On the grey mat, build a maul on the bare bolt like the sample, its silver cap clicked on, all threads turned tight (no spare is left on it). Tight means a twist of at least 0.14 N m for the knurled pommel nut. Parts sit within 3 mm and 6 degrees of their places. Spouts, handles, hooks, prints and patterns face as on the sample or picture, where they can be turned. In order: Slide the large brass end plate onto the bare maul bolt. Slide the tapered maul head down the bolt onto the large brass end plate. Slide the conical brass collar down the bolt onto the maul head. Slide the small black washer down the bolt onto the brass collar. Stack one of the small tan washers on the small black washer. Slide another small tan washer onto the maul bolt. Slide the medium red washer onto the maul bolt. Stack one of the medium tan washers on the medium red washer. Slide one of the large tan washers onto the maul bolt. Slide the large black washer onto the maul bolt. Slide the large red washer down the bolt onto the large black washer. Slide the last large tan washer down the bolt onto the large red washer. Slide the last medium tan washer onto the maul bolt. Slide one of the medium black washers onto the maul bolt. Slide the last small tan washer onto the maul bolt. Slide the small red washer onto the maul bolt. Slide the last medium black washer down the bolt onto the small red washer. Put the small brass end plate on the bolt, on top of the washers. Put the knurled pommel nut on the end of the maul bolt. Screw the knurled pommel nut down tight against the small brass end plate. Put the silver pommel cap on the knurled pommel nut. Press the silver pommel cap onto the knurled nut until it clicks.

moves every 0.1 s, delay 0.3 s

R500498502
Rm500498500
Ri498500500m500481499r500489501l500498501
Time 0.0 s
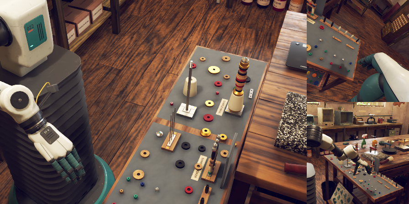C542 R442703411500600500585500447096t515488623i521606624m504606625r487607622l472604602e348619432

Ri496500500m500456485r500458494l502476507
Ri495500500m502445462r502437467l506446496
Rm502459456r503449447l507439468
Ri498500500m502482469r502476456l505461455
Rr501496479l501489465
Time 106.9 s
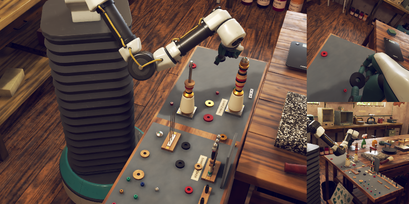C542 R565711544479597509553504585020t517522607i517569608m506545564r490543557l478542552e491693510

R468471470504483504500
R476478477503488503500
R486486487502493502500
R494493495t500503499i501495499
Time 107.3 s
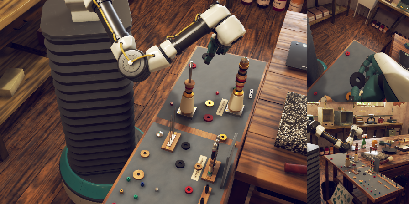C542 R548697528471596504522502598019t517522607i517569608m506545564r490543557l478542552e485677491

Rt500502499i501497499m500500501r500500501l500500501
Ri500497499m500500503r500499502l501499502
Rm500499503
R498498500m500499503r500499502l501499502
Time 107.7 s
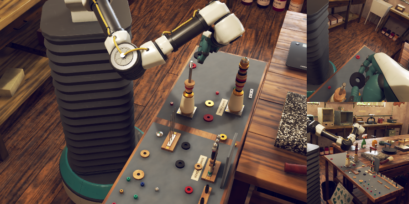C542 R541691521468595503510500600020t517522607i517569608m506545564r490543557l478542552e482668484

R491499497
R484499494
R483500493
R486502495
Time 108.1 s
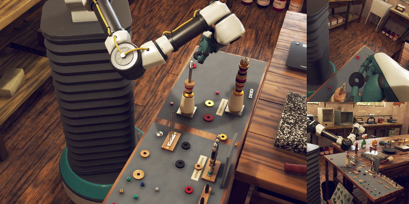C542 R541691521468595503510500599019t517523607i517569608m506544567r490541559l479540554e482668484

R492505498
R497506500
R500507501
R501510501
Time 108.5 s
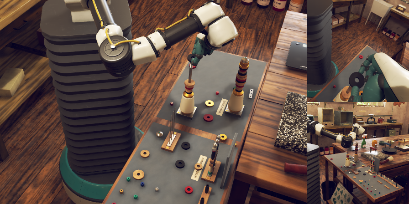C542 R535692518468595503510500599019t517523607i517569608m506544568r490541560l479540554e474658477

R500516502
R499525501
R499537501
R499545501
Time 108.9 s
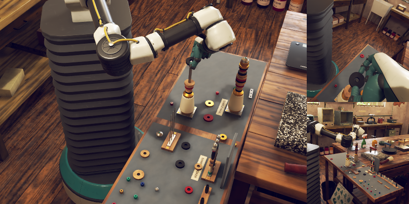C542 R534695518468595503510500599019t517523607i517569608m506544568r490541560l479540554e473658476

R500539501
R500527501
R500512501t500501500i500499500
Rt500499500i500501500
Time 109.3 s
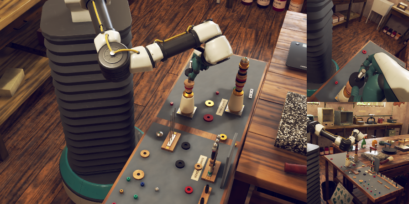C542 R534710518468595504510500599019t517523607i517569608m506544568r490541560l479540554e472667480

Rt500496500i500503500
Rt498494501i499505500
Rt499495500
Rt499499500m500500503r500500502l500500502
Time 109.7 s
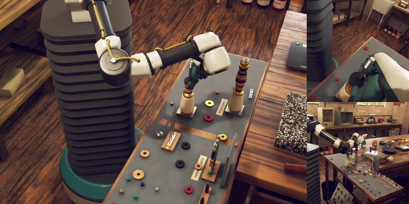C542 R534717518468595503510500599019t518523607i517570608m506544568r490541560l479540554e472673482

Rm500500504r500500503l500499503
R503497501t500499500i500503500m500500505r500501503l500498503
R510495501t500498500r500500502l500499503
R521491496500501500500m500500502r500500502
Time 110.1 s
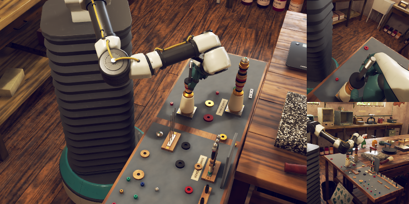C542 R534717518468595503510500599027t516517607i516575608m506544568r490541560l479540555e472673482

R531486489500503500500m500500501
R533480479500506501500m500500501r500500502
R527476470500510501500r500499501
R517478468499511500500r500499501
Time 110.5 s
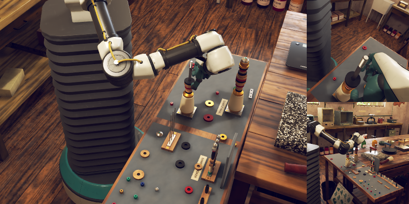C542 R537716517468595504510500599029t516516607i516577608m506543573r490541563l478539558e476677486

R509483474499509499500r500499501
R503488485499505499500
R500493495500502500500
hold
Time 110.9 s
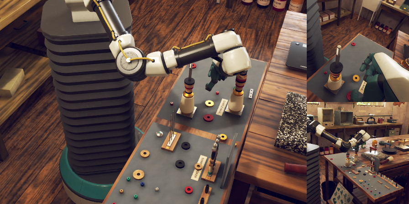C542 R550708506467594508522500597030t516516607i516577608m506543574r490541565l478539559e485674489

hold
B500500499
R499499501 B499503489
B498508472
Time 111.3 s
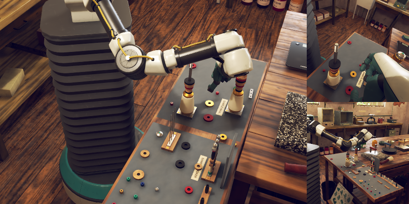C542 R551705502468594509527500596030t516516607i516577608m506543574r490540566l478539559e486672488

B497512455
B497515446
B496515446
B497512456
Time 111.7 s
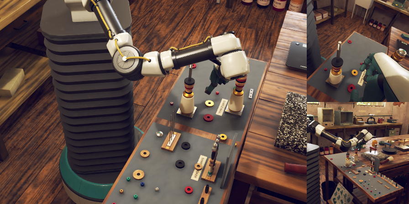C542 R547706499468594511531500595030t516516607i516577608m506543574r490540566l478539559e481672488

B498508472
hold
hold
hold
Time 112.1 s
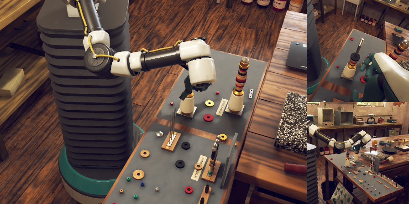C542 R527705490471594515545500589030t516516607i516577608m506543574r490540566l478539559e461672488

hold
hold
hold
hold
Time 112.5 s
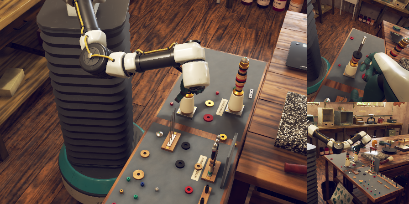C542 R526706488471594516546499589030t516516607i516577608m506543574r490540566l478539559e459672489

hold
hold
R506506505500503500500
R512514510500506500500
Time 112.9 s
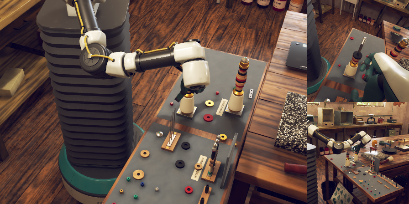C542 R526705489471594516546500589030t516516607i516577608m506543574r490540566l478539559e459672489

R521525518500510500500
R528533522499514500500
R533539525499517499500
R534541526499518499500
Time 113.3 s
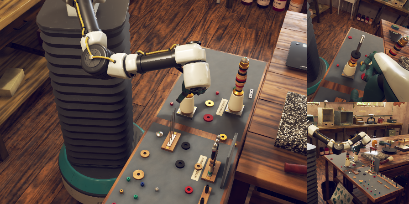C542 R528708491471594517550500587030t516516607i516577608m506543574r490540566l478539559e460674490

R534544526500518499500
R533545525500517500500
R528545522499515500500
R522543518499512499500
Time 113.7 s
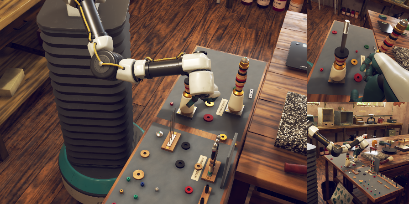C542 R539721498475594522565500576030t516516607i516577608m506543574r490540566l478539559e465685500

R512535511499507499500
R504524505
R500512501
hold
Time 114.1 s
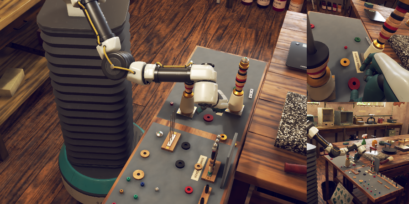C542 R553742509480594527581500558030t516516607i516577608m506543574r490540566l478539559e472693512

hold
hold
hold
hold
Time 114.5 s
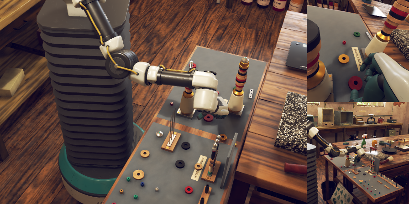C542 R554750509481594527583500556030t516516607i516577608m506543574r490540566l478539559e474694515

R499497501
hold
hold
R498498501
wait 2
R499506501
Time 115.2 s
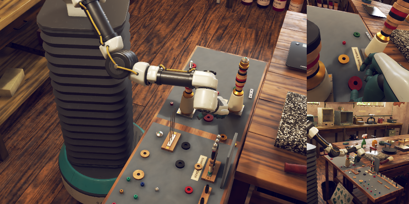C542 R554749510481594527583500557030t516516607i516577608m506543574r490540566l478539559e474694515

R499513502
R499515502
R499511502
R499506501
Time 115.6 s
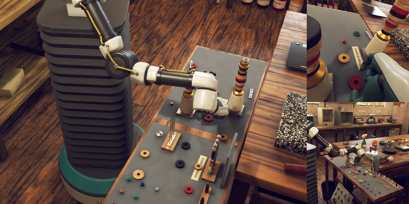C542 R554751509481594527583500556030t516516607i516577608m506543574r490540566l478539559e474694515

R500503501t500505500i500495500
R499501500
R499501501i500495500
Rt500504500i500495500
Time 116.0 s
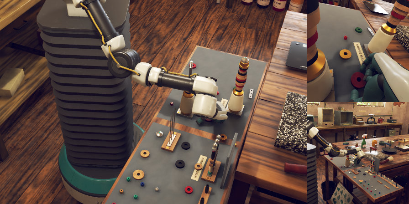C542 R554756510481594527583500556030t516516607i516577608m506543574r490540566l478539559e476694517

Ri501495500
Ri501495500
Rt499500499i500499499
Rt499502499i500497498m500500497r500500497l501501498
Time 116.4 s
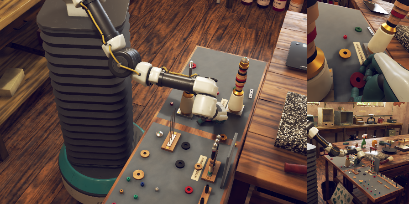C542 R554756509481595527583500556022t517521607i517571608m506543574r490540566l478539559e476694517

R498496502t499503499
R498488502t500504499i501495499m500500497r500500497l501501497
R498474502i501496499m500500497r500500497
R497458502500498499500t500501500i500497500m500500497r500500497l500500498
R495446502500496500500m500500497l500500498
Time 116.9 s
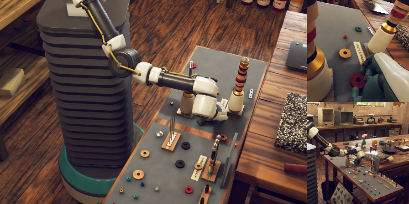C542 R554756509481595527583500556021t517521606i517569607m506544572r490540565l479539558e476694517

R493440504500493500500r500501498
R491438505501491500500
R489438506501489500500t500502499i501496499
R487437506501489500500m500501499
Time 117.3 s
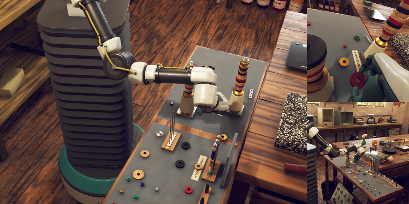C542 R554742510481595526581500559020t517522607i517570608m506544568r490540561l479540555e471694512

R486438507500489500500t500504498i501494498m500501498r499501499l500501499
R484440507500489501500r499501498
R483444508500489501500m500500498l500501498
R484454508500491501500r500501498
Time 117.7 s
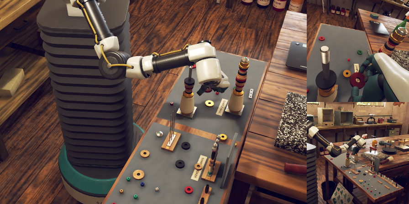C542 R549717512478595524572499569020t517522607i517570608m506544567r490541560l479540554e470688505

R487467507500494500500m500500498
R491481505501496500500
R496491502t499502499i500495499m501500500
Ri500496499m500500502r500500501l500500501
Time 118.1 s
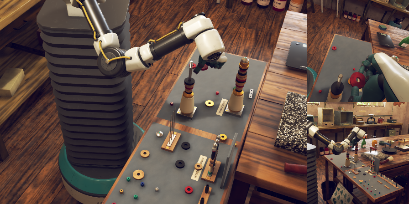C542 R543696514475595519561500579020t517522607i517570608m506544565r490542558l478541552e471681499

Rm500500503r500499502l501499502
Ri501496499
Rm500500502r500499502
hold
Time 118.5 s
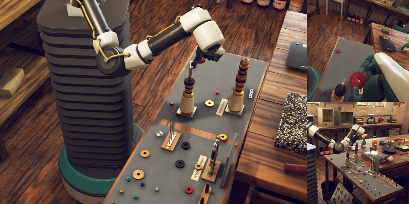C542 R541691515474595519559500581020t517522607i517570608m507544564r490542557l478541552e471678497

R494499504
R487499507
R482499508
R483500507
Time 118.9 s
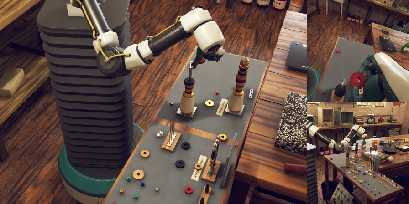C542 R541691515474595519559500581020t517522607i517570608m506544567r490541560l479540554e471679497

R488502506
R494505504
R498507502
R500508501
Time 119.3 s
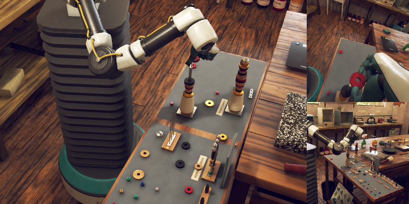C542 R535692517474595519559500581020t517522607i517570608m506544567r490541560l479540554e463677493

R500511501
R499517501
R499527501
R500538502
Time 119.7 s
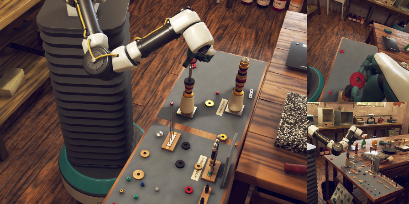C542 R534695518474595519559500581020t517522607i517570608m506544567r490541560l479540554e461678492

R500540502
R499533501
R499518501499500500500t500501499i500498499
Rt501500500i500499500
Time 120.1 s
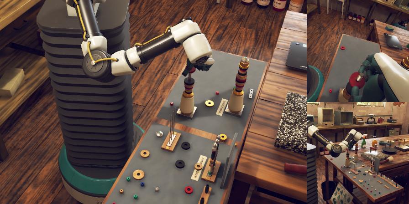C542 R534705518474595519559500581020t517522607i517570608m506544567r490541560l479540554e459682495

Rt500498500i500502500
Rt499495500i500504500
Rt498495500i499505500
Rt499498500i499504500m500500502r500500502l500500501
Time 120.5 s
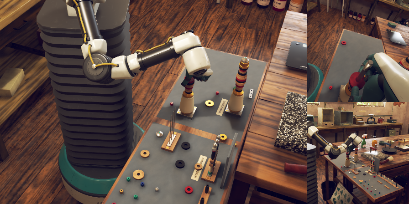C542 R534715518473594519559500581020t517522607i517570608m506544567r490541560l479540554e458687498

Rm500499504r500499503l500499502
R501498500t500498500i500503499m500499505l500498503
R508496495t500498500m500500504r500499503
R516493488m500500503r500500502l500500502
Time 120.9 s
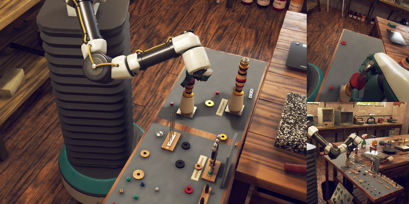C542 R534715518473595519559500581027t516517607i516575608m506544568r490541560l479540554e458687498

R519492473500502499500r500500502
R516494458500505498500r500500502l501500502
R503499446499508497500
R488504441498511496500l500500501
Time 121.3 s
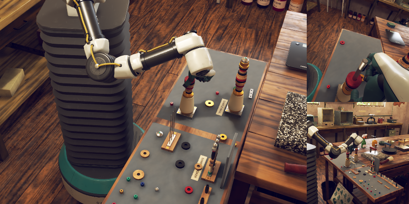C542 R537714515474595519559500581029t516516607i516578607m506544573r490540564l478538557e462687500

R476507440498512496500
R470510442498513496500
R466513447499514496500
R463515451499515497500
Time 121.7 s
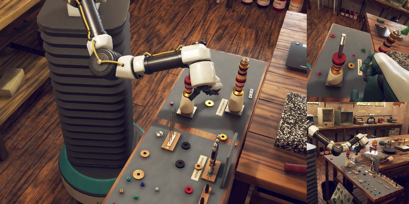C542 R540714496479595521566498575030t516516607i516578607m506543574r490540566l479539559e462679494

R460517454499516498500
R459519458499517499500
R458521462499517499500
R459521466498517500500
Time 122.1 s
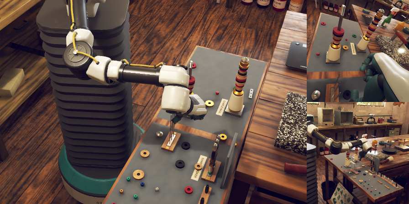C542 R527720473488597523580496560030t516516607i516578607m506543574r490540566l478539559e445666483

R461520470498517501500
R462521473498517502500
R459525473497519502500
R458528474495519502500
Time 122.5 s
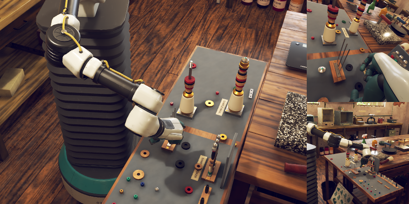C542 R513728458494597524590495543030t516516607i516578607m506543574r490540566l478539559e436648477

R467529481495515502500
R479527491497510501500
R491520499
R498510502
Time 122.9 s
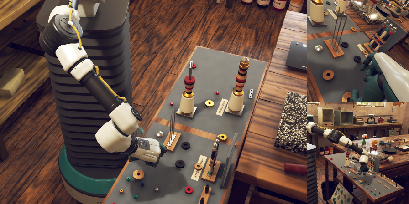C542 R495740444498598520599499516030t516516607i516578607m506543574r490540566l478539559e437641476

R501503503
hold
hold
hold
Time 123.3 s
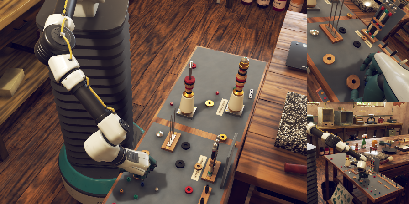C542 R490749440499598518600500507030t516516607i516578607m506543574r490540566l478539559e431651478

hold
hold
R499496504
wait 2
R500497502
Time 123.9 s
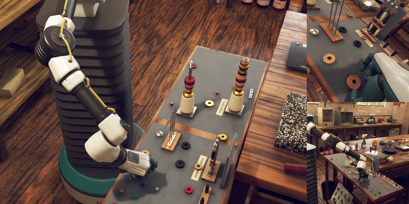C542 R490750441499598517600500507030t516516607i516578607m506543574r490540566l478539559e431652478

hold
hold
R500505502
R501512501
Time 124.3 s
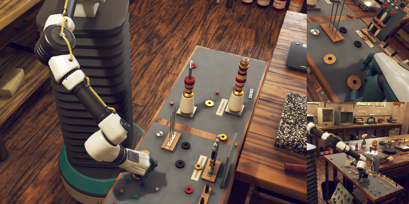C542 R490749441499598517600500507030t516516607i516578607m506543574r490540566l478539559e431651478

R501514502
R501511502
R500507503
R500503503t500505499i500495500
